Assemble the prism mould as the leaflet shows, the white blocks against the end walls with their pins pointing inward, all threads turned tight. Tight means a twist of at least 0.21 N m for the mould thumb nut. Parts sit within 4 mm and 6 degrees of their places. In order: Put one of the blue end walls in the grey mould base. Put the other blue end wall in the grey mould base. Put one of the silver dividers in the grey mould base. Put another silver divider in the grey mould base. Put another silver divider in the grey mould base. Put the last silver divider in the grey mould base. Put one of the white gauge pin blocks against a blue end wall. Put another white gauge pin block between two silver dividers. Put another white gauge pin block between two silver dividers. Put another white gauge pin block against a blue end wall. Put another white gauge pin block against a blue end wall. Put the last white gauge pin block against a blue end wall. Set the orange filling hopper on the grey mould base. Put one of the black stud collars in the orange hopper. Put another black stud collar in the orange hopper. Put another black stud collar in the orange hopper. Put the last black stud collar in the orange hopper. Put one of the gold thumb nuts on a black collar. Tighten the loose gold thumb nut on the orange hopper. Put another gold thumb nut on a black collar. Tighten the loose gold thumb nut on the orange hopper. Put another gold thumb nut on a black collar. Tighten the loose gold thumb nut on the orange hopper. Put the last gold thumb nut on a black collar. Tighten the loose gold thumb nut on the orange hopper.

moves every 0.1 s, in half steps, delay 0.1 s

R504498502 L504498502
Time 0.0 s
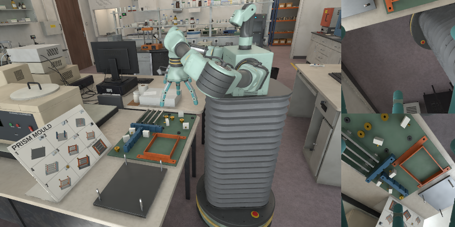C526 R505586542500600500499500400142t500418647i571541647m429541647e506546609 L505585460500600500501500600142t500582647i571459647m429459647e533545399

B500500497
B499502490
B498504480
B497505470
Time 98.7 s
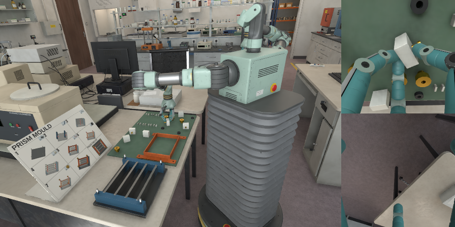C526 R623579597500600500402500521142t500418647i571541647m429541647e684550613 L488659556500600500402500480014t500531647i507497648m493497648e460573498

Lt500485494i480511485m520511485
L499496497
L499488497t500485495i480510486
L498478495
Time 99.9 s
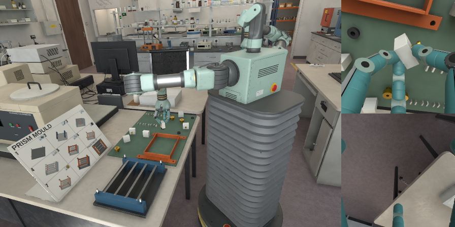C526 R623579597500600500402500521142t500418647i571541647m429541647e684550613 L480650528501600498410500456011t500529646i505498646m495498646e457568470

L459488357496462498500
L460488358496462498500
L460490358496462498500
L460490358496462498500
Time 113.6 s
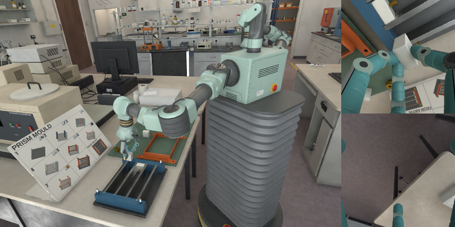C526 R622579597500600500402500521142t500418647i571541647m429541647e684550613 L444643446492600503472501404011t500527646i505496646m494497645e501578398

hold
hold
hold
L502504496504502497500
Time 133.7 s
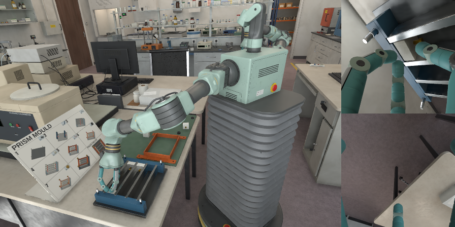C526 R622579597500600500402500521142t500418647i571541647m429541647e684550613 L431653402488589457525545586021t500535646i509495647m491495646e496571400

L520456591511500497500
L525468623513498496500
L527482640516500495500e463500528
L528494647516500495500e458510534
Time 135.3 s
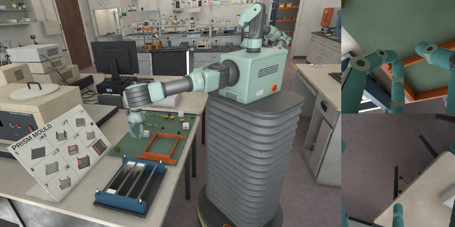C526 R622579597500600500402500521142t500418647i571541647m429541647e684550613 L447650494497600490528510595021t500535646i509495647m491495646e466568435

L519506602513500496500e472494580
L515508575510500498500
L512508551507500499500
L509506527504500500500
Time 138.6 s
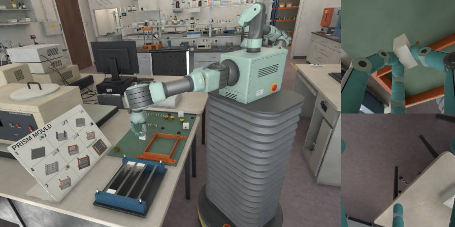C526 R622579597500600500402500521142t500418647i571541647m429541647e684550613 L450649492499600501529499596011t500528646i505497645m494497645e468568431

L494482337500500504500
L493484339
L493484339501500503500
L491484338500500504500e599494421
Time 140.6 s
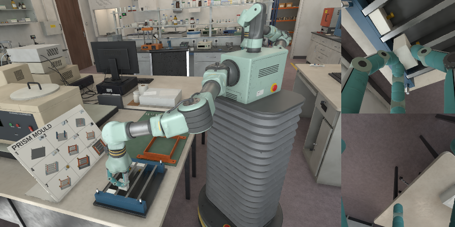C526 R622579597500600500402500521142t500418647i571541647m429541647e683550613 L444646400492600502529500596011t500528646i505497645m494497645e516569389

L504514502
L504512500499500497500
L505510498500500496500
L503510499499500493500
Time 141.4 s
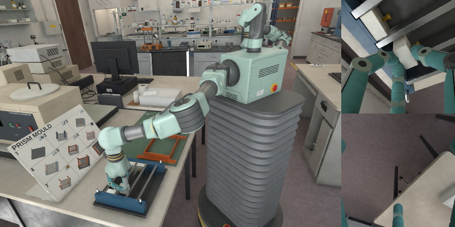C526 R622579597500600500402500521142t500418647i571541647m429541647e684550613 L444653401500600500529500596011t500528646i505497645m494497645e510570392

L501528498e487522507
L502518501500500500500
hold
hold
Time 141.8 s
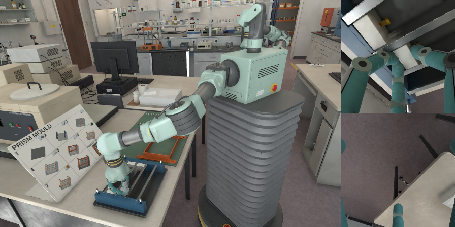C526 R622579597500600500402500521142t500418647i571541647m429541647e684550613 L444659401502600500529500596011t500528646i505497645m494497645e507573394

hold
hold
Lt500509500i503498502m497498502
Lt500508499
hold
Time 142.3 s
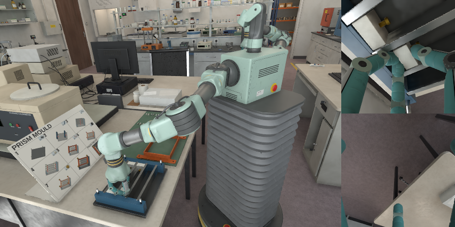C526 R622579597500600500402500521142t500418647i571541647m429541647e684550613 L444659401502600499529500596012t500529646i505496645m494497645e507573394

Lt500506500i504499502
Lt500502501i506498503
Lt500500501i509498503
Lt500498500i510498503
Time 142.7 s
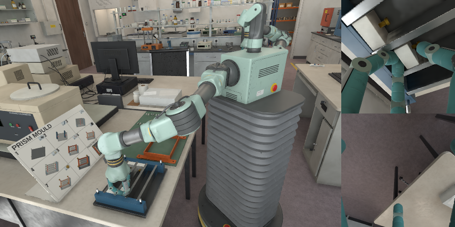C526 R622579597500600500402500521142t500418647i571541647m429541647e684550613 L444658401502600499529500596019t500537646i506495646m493495646e507573394

Lt500498500i510499503
Li511499504m496499502
Lm494499502
Li511498504m492499503
Lm490499504
Lm489499504
L501502498m488498504
Li510498503m489499503
hold
L501502498496500500500
L502496501478500507500m489498504
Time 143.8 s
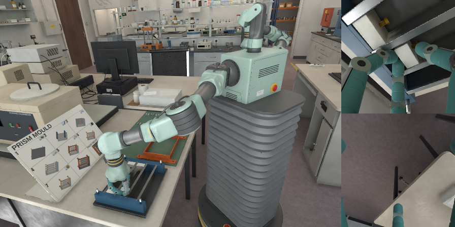C526 R623579597500600500402500521142t500418647i571541647m429541647e683550613 L444658401502600499529500596019t500535646i508496646m492496646e507573394

L503488504459500515500
L504480506444500521500i510497504m491497504e492464503
L504480505443500520500m494497502
L500484496453500516500i502498501m499497500
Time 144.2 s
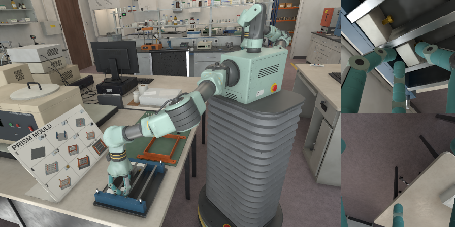C526 R622579597500600500402500521142t500418647i571541647m429541647e684550613 L443657401496598479528521594026t500535646i513495648m487495648e507569394

L497490483469500511500i496500499m505499498
L495496475i493502498m506501498
L496498473495500502500i494502498m505502498
L496500478m503502499
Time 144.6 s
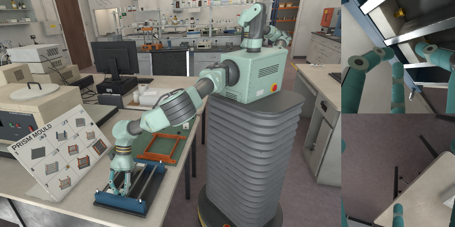C526 R622579597500600500402500521142t500418647i571541647m429541647e684550613 L443655399488590458526543586026t500535646i512493649m488493648e504566395

Lt500499500i498501499
L502498501
L505494512
L505494512t500498499
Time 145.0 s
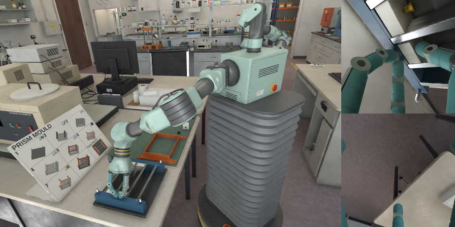C526 R622579597500600500402500521142t500418647i571541647m429541647e684550613 L442655396488590458526544586021t500535646i509495647m491495647e503566395

Lt500500499
Lt500501501
Lt500502501
hold
L503494504
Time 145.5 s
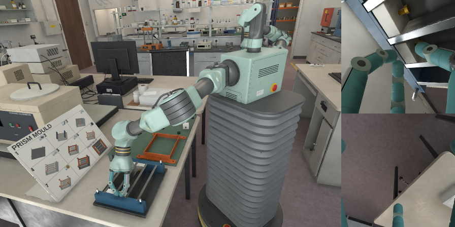C526 R622579597500600500402500521142t500418647i571541647m429541647e684550613 L442655397488590458526544586021t500535647i509495647m491495647e503565395

L508482515
L516470535503500499500e503488499
L529466571505498498500e496488503
L541470604508496497500e486496509
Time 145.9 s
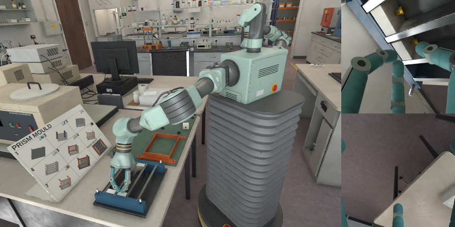C526 R622579597500600500402500521142t500418647i571541647m429541647e684550613 L444652401488590459526543587021t500536647i509495647m491495647e503564395

L550480629508494497500e475496514
L554488640510494498500e459508526
L556494645511494497500e450510533
L556498645511494497500e441516541
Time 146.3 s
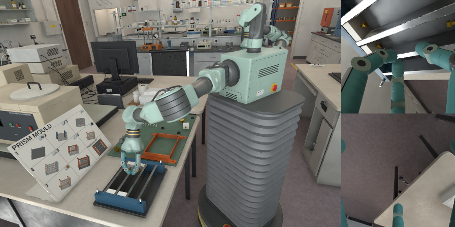C526 R622579597500600500402500521142t500418647i571541647m429541647e683550613 L452649424491592463523538589021t500536647i509495647m491495647e500563397

L556498645511494497500e435520552
L556498645511494497500e428524562
L556498645511496497500
L556498645511496497500
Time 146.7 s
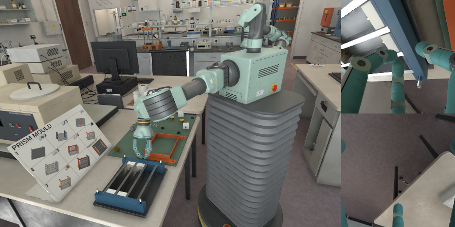C526 R622579597500600500402500521142t500418647i571541647m429541647e684550613 L461649450493595469521532592021t500536647i509495647m491495647e489567406

L557500644511494497500
L556500645513494497500
L557500644513494497500
L557498644513494497500
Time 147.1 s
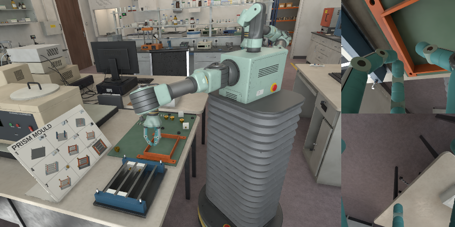C526 R622579597500600500402500521142t500418647i571541647m429541647e684550613 L470649476495597474519526595021t500536647i509495647m491495647e474569422

L557498644511494497500
L556498645510494498500
L556500645510494498500e454504656
L556500645512494499500
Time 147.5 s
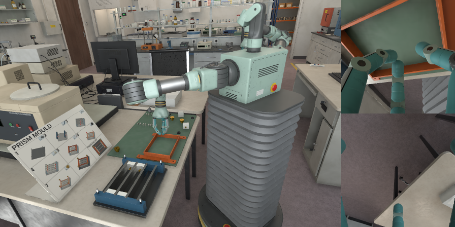C526 R622579597500600500402500521142t500418647i571541647m429541647e684550613 L480650502497598480516520597021t500536647i509495647m491495647e461569447

L556498645513494497500
L556498645513494497500
L557500644513494497500
L557500644512494499500
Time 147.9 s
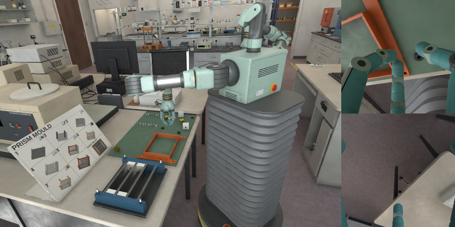C526 R622579597500600500402500521142t500418647i571541647m429541647e684550613 L489650528499599486512514598021t500536647i509495647m491495647e457571474

L557500644512496499500
L555500643512496499500
L553500637512496499500
L549500628512494499500
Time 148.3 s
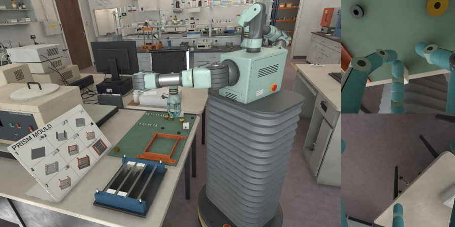C526 R623579597500600500402500521142t500418647i571541647m429541647e684550613 L499651554499600493510507599021t500536647i509495647m491495647e460575499

L544502615510494498500
L537504598510496498500
L527504575507498499500
L519504550
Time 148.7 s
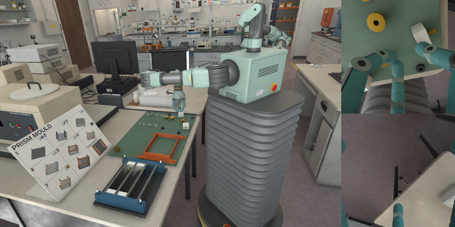C526 R623579598500600500402500521142t500418647i571541647m429541647e684550613 L507651574500600498507502600021t500536647i509495647m491495647e468578516

L510502525
hold
hold
hold
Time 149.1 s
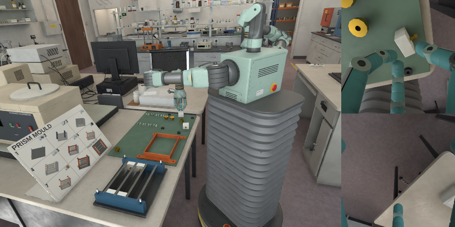C526 R623579597500600500402500521142t500418647i571541647m429541647e684550613 L508652579500600499506501600021t500536647i509495647m491495647e471579522

hold
hold
L500498496
L498498495
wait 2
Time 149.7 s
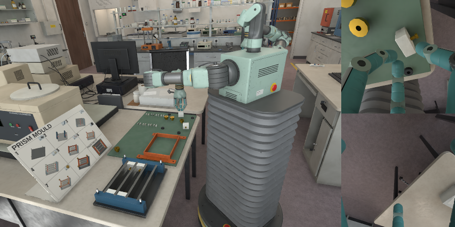C526 R623579597500600500402500521142t500418647i571541647m429541647e684550613 L508652579500600499506501600021t500536647i509495647m491495647e471579521

hold
L500516496502500501500
L501530494
L501540494
L499534497503500499500
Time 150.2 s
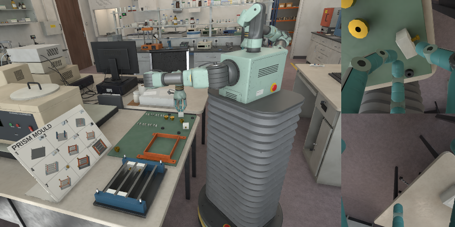C526 R623579597500600500402500521142t500418647i571541647m429541647e684550613 L508655579500600500506500600021t500536647i509495647m491495647e471580521

L501522498
hold
hold
hold
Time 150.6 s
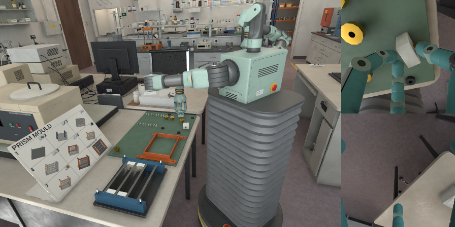C526 R623579597500600500402500521142t500418647i571541647m429541647e684550613 L508660579500600500506500600021t500536647i509495647m491495647e471583521

Lt500496500i495503500m504503500
Lt500495500
L499498497t500495500m505503500
Lt500495500i497501499
Lt500497499i494503497m505502497
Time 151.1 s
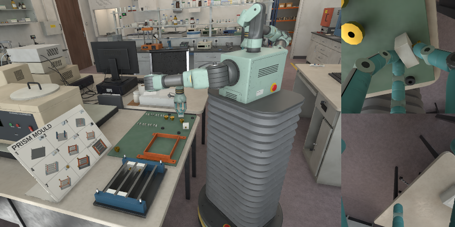C526 R623579597500600500402500521142t500418647i571541647m429541647e684550613 L508660579500600501506499600015t500532647i506497648m493497648e471584521

Lt500492497i487507492m512506492
Lt500487495i480511486m519510486
Lt500485494i478512484m521511485
L499496497
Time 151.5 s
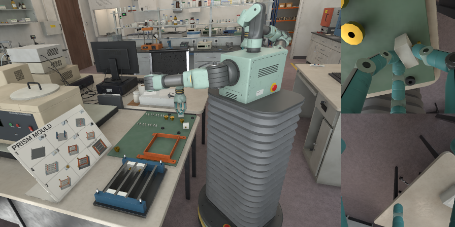C526 R623579597500600500402500521142t500418647i571541647m429541647e684550613 L508660579500600501506499600011t500530646i506498647m494498647e471584521

L499486497
L499474493
L495456479
L486446457
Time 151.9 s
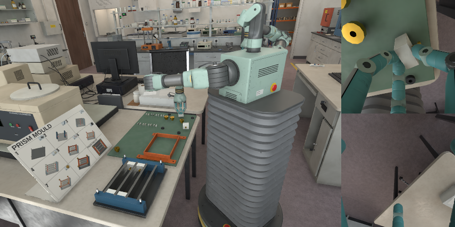C526 R623579597500600500402500521142t500418647i571541647m429541647e684550613 L508658578500600501506499600011t500529646i505498647m495498647e471583520

L470444417500502500500
L457452381499504497500
L449468355499506497500
L447480345499506497500
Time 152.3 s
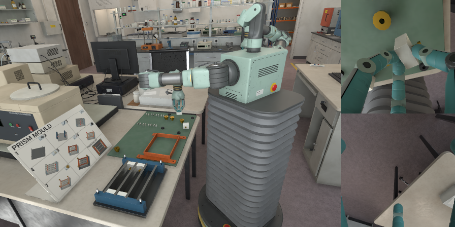C526 R623579598500600500402500521142t500418647i571541647m429541647e684550613 L504649567500600501507499600011t500529646i505498647m495498647e464577509

L446490342499506497500
L445492344499506497500
L445494344499506497500
L447494345498506499500
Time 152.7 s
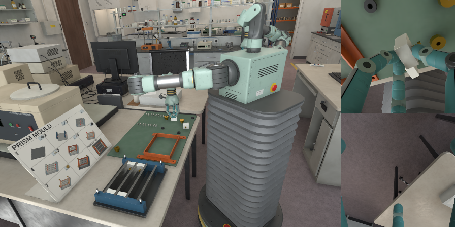C526 R623579597500600500402500521142t500418647i571541647m429541647e684550613 L494647540502600501511499599011t500529646i505498647m495498647e457573480

L448496343498506499500
L448496343498506499500
L450496344499506497500
L452496343499506497500
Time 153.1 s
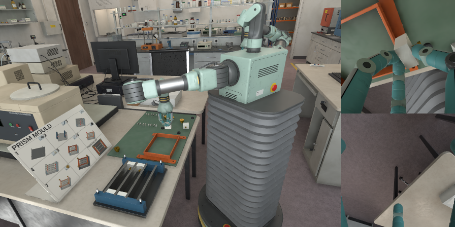C526 R622579597500600500402500521142t500418647i571541647m429541647e684550613 L485646512503600500515499599011t500529646i505498647m495498647e461570447

L452494343499506497500
L453494341e603482353
L455494342498506499500e610484370
L458496341498506499500e614484388
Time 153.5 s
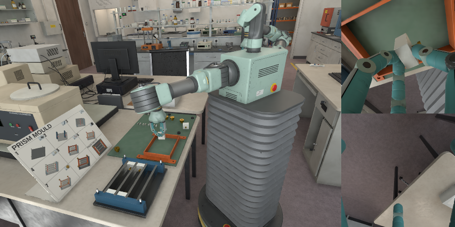C526 R622579597500600500402500521142t500418647i571541647m429541647e684550613 L476646485505600500518499598011t500529646i505498647m495498647e477566418

L461494340498506499500e607474409
L461496340498506499500e601472426
L462494341498506499500e590470443
L463496339498506499500e578472457
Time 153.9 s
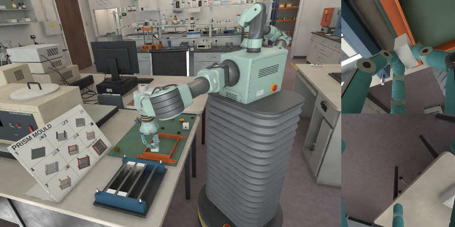C526 R622579597500600500402500521142t500418647i571541647m429541647e684550613 L469645457506600499521499598011t500529646i505498647m495498647e497562399

L463494339498506499500e567472467
L462494341498506499500e553476476
L464494347498508499500e540482483
L466496352e525488490
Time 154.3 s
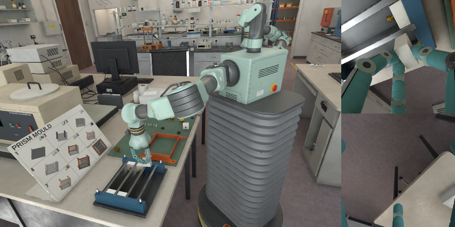C526 R622579597500600500402500521142t500418647i571541647m429541647e684550613 L463645429507600499524500597011t500529646i505498647m495498647e510558392

L470498366498506499500e514498494
L475500382
L480502411498504499500
L487504437
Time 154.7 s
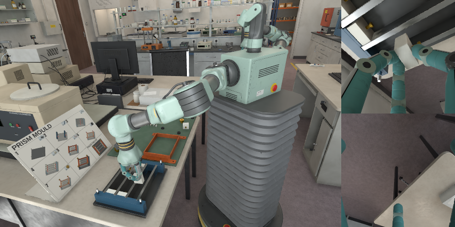C526 R622579597500600500402500521142t500418647i571541647m429541647e684550613 L457645405508600498527500596011t500529646i505498647m495498647e514557391

L494502468
L498500486
hold
hold
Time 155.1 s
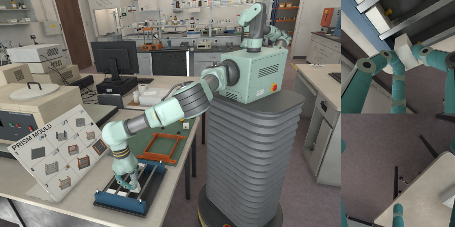C526 R622579597500600500402500521142t500418647i571541647m429541647e684550613 L455646396509600497528500596011t500529646i505498647m495498647e513557391

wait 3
L504496502
hold
L504496502
hold
